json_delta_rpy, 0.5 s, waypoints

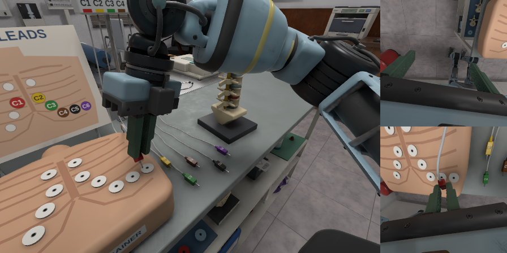R 473 -98 140, -7 29 -96, 33 -90 -29, 12. L 410 336 287, 0 0 -100, 0 -100 0, 110. Base. Head -32 33. Camera 230 -48 338, 70 -45 -55, -54 -84 0

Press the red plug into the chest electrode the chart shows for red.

{"right": {"position": {"x": 20.9, "y": 97.3, "z": 10.9}, "rotation": {"roll": 3.5, "pitch": -32.0, "yaw": 15.3}, "grip": 0.00}, "left": {"position": {"x": 0.1, "y": 0.0, "z": -0.3}}, "base": {"forward": -0.1, "left": -0.2, "turn_left": 0.0}}
